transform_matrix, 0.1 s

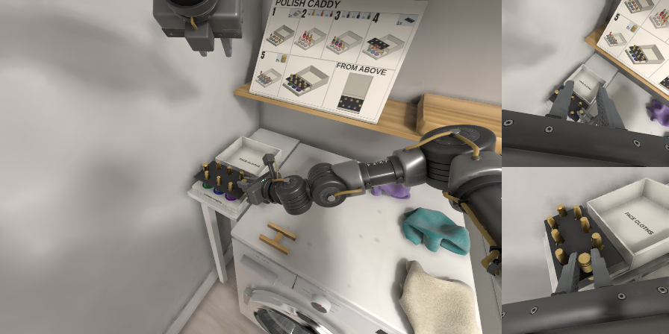R 607 -8 78, 69 56 -46, 63 -77 0, 19. L 566 37 469, 78 -8 -63, -11 -99 -1, 35. Base. Head -3 41. Camera 135 -4 558, 75 -4 -66, -5 -100 0
right matrix: 0.357 0.635 0.685 0.607 0.292 -0.773 0.564 -0.008 0.887 -0.002 -0.461 0.078; gripper: 0.019
left matrix: 0.623 -0.106 0.775 0.566 -0.072 -0.994 -0.078 0.037 0.779 -0.007 -0.627 0.469; gripper: 0.035
base: 0.000 0.000 0.000
head: -0.052 0.720

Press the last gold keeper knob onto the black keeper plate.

right matrix: 0.358 0.636 0.684 0.606 0.292 -0.772 0.565 -0.008 0.887 -0.002 -0.462 0.077; gripper: 0.009
left matrix: 0.623 -0.106 0.775 0.565 -0.072 -0.994 -0.078 0.037 0.779 -0.007 -0.627 0.469
head: -0.051 0.719
